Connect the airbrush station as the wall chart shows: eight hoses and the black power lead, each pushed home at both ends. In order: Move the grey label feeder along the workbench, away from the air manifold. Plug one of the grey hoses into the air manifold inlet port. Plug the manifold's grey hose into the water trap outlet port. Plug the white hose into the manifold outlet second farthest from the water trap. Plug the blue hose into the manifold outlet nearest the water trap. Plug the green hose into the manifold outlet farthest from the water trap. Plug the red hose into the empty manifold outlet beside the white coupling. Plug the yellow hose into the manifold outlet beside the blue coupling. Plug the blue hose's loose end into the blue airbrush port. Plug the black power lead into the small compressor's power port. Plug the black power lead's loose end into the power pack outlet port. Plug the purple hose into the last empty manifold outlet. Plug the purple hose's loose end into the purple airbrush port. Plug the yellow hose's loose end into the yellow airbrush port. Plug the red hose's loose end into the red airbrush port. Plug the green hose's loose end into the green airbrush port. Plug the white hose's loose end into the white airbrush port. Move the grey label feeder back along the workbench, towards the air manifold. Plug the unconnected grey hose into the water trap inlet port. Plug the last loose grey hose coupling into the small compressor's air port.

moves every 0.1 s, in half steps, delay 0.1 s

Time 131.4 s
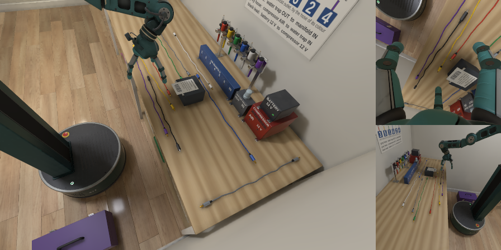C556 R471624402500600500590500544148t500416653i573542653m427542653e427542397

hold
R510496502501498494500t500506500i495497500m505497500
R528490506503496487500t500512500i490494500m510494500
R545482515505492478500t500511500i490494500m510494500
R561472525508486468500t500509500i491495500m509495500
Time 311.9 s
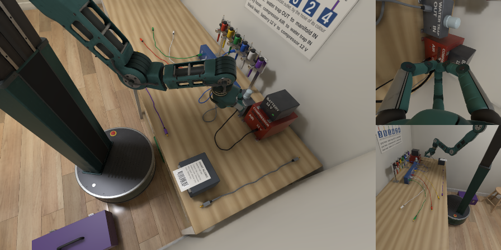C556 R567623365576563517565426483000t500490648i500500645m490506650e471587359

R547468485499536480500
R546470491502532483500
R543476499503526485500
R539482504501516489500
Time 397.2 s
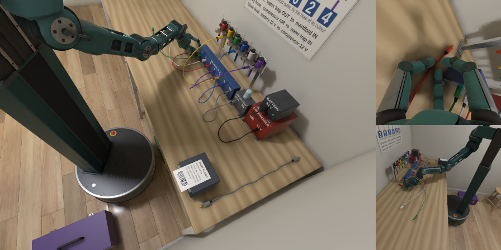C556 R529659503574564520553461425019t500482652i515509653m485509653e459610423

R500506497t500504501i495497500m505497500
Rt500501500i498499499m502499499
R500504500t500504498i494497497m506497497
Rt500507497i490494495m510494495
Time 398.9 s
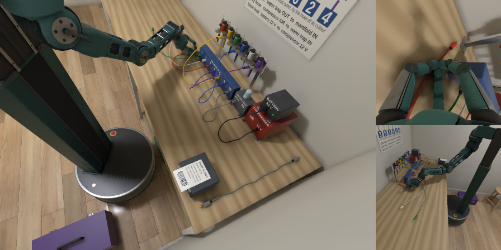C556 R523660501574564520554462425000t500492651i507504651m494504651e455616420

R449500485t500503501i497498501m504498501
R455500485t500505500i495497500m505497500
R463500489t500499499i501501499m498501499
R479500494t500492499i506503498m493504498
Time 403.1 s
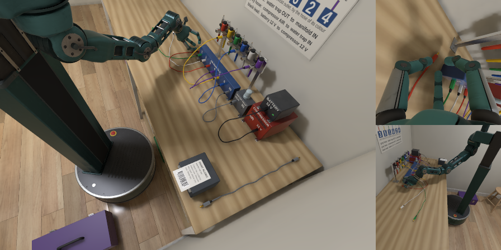C556 R527651504576564510543461418030t500477652i520512652m480512652e458615428

hold
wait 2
R513516497500502500500
R526530497t500508497i491495496m509495496
R530534499t500502500i499499500m501499500
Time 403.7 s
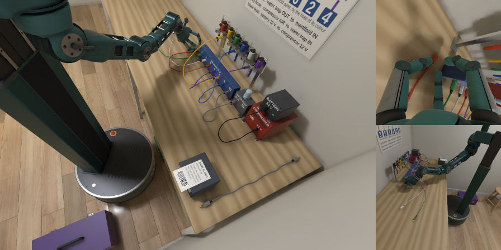C556 R529654504576564509542461418030t500477652i520512652m480512652e458615428

R527528501t500505498i494496497m506496497
R518520500t500513494i483490491m517490491
R511512501t500500501i500500502m500500502
R506508501t500502500i498499500m503499500
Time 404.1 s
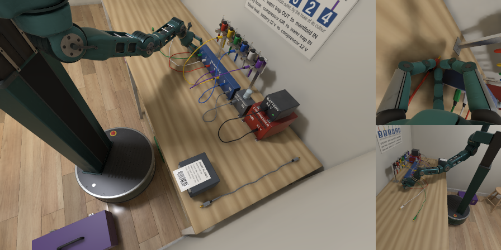C556 R533659504576564509542461418004t500488648i508504646m492505647e461610429

R503510500t500507497i494496496m507496496
Rt500504498i497498497m504498497
Rt500499501i503502502m498501501
hold
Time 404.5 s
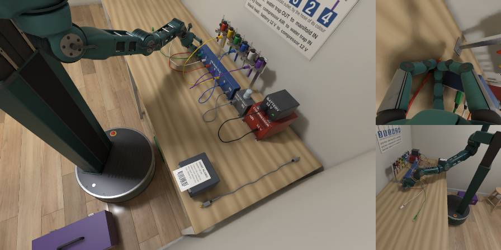C556 R534660505576564509542461418005t500487649i506503646m490506649e462608430

Rt500505499i498499500m506497498
Rt500515492i484490489m518490488
Rt500524484i472484476m529483476
Rt500529479i472484472m535480466
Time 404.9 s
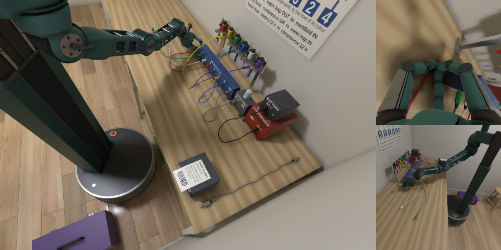C556 R534660505576564509542461418000t500488649i502501644m490506649e462608430

Rt500529478i475485473m536479463
Rt500530478i474485473m537479462
Rt500529479m537479462
hold
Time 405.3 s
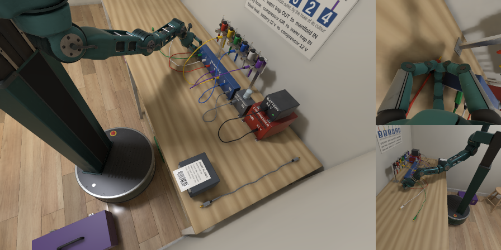C556 R534660505576564509542461418000t500490648i501500644m490506649e462608430

hold
R500486500
R499466498
R495440497
R488426492500498500500
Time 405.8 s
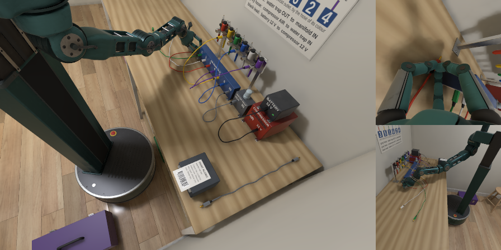C556 R534657505576564509542461418000t500490648i501500644m490506649e462609429

R474418480498496501500t500528480m538479461
R462416466498496501500
R455418454496496501500m538479460
R457422447496494501500
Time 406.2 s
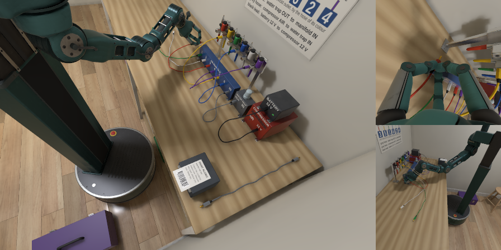C556 R529640501575565511545462419000t500490648i501500644m490505650e460615426

R469420443493490501500m538480460
R490420444492486499500m538480460
R528436462490484498500m538480460
R562456481492484496500m538480460
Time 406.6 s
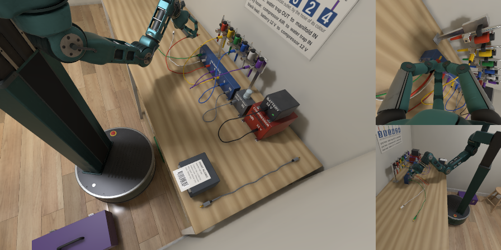C556 R522623489575565514551458425000t500490648i500500644m490505650e460619424

R574478499493488498500m538480460
R566492511497492500500m538480460
R551500515m538480459
R536502512m538480459
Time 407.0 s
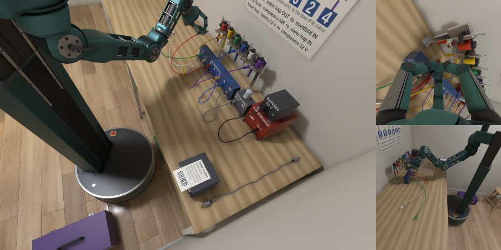C556 R536618488574565518557454431000t500490648i500500644m490505650e469610423

R518502506500500500500t499528481m538480459
R507500502t499528481m538480459
Rt499528481m538480459
Rm538480459
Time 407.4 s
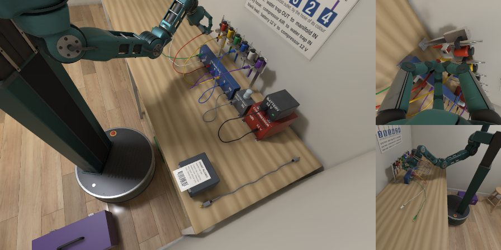C556 R541618490574565519557454432000t500490649i500500644m490506650e471606424

Rt499528480m539480458
Rt499528480m539480458
Rt499528480m539480458
Rt499527480m539480458
Rt499527480m539480458
Rt499527481m539481458
Rt499527481m539481458
Rt499527481m539481458
R509500505498506504500t499527481m539481458
R519500510497510505500t499527481m539481458
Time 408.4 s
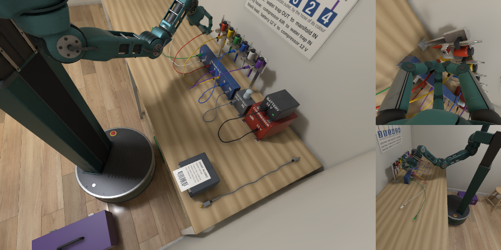C556 R541618490574565518557455432000t500490649i500500644m490506650e471606424

R517498512t499527481m539481457
R511500507t499527481m539481457
R510498502t499527481m539481457
R510498502t499527481m539481457
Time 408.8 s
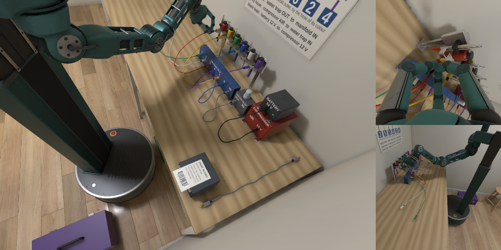C556 R544618492573567514555455430000t500490649i500500644m490506650e473601426

R508500504t499527481m539481457
R508498504t499527481m539481457
Rt499527481m540481457
Rt499527481m540481457
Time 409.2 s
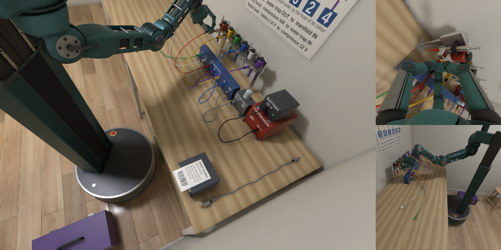C556 R545618492573567514555455430000t500490649i500500644m490506650e474599426

Rt499527482m540481457
Rt499527482m540481457
Rt499527482m540481457
R505500503t499527481m540481456
R508500504t499527481m540481456
R509498505t499527481m540481456
R509498505t499521487i480488480m533484470
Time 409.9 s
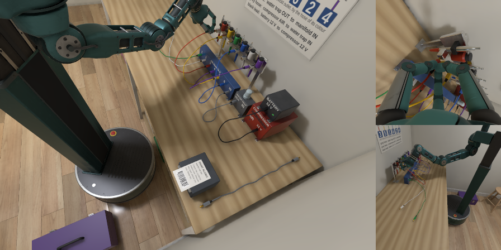C556 R545618492573567514555455430000t500490649i500500644m490506650e474598426

Rt500507496i492496494m513494492
R503500500503500497500t500499500i501500500m499500500
R500502500508496488500t500499500i501501500
R497506497512492480500t500497500i506503501m497502500
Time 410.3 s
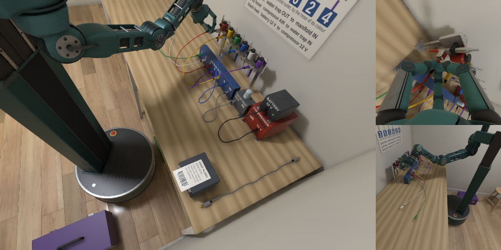C556 R546618493573566515555455430000t500488649i501500645m490506650e474598426

R493506495514490473500t500496502i510506505m496503502
R495504494516490472500t500495502i512507506m495503502
R496508495516490472500
R497510497516492472500t500497501i505503503
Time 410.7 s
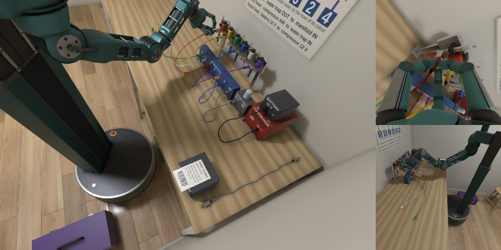C556 R545618492582551526552453429013t500484651i510506649m485508651e469612421

R497512497514492473500t500498501i504502502
R496510498514490473500m499501500
R497512497516490472500i502501501
R496514495515492475500t500499500i502501501
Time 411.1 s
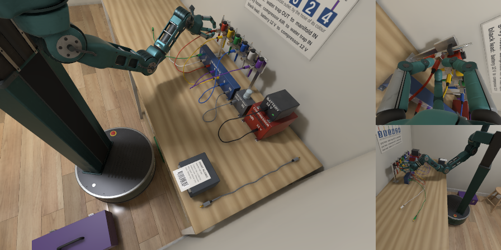C556 R545620492588531536547451427021t500481652i516509651m484510652e464624415

R499510496509494482500
hold
R500498500502500499500
R500500500t500502500i498499500m501499500
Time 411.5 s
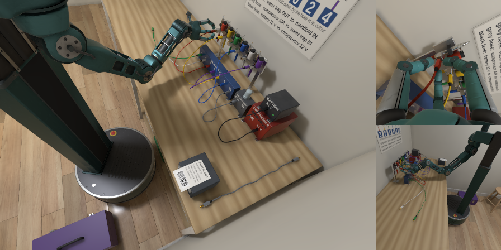C556 R545621492589517542544451425023t500480652i517510652m483510652e461630410

Rt500504500i496498500m503498500
Rt500504500
Rt500504500i496498500m503498500
Rt500504500i496498500m503498500
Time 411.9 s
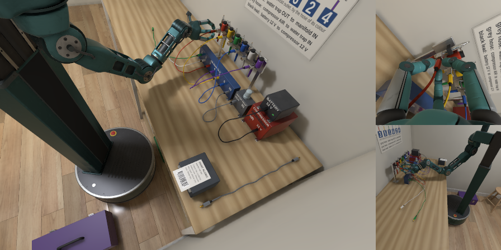C556 R545621492589517541544451425017t500483652i514508652m485509652e461630410

Rt500504500i496498500m503498500
Rt500499500i496497500m504498500
Ri495497500m504498500
Rt500508497i491495495m508495496
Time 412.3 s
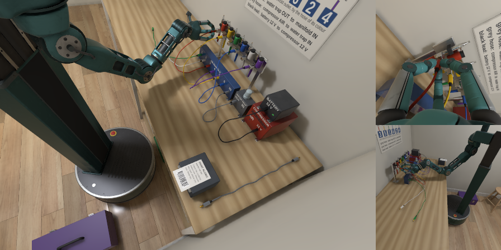C556 R545621492589517541544451425010t500486653i511506653m488507652e461630410

Rt500524487i474485479m526485480
Rt500535476i462478459m538478461
Rt500536472i460477454m541476455
hold
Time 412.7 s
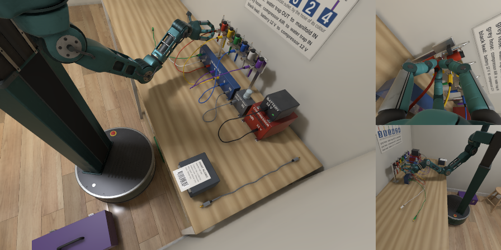C556 R545621492589517541544451425005t500488652i508505652m490506652e461630410

R503500500i461478456
R505500503m540477457
R511498504
R516498507
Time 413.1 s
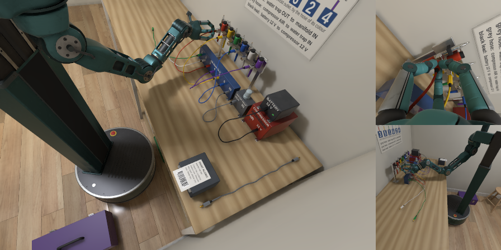C556 R545621492589517541544451425005t500489651i508504651m490506651e461630410

R521500506
R525500508
R526500510i461478458m540478459
R526500510i461478457m540477458
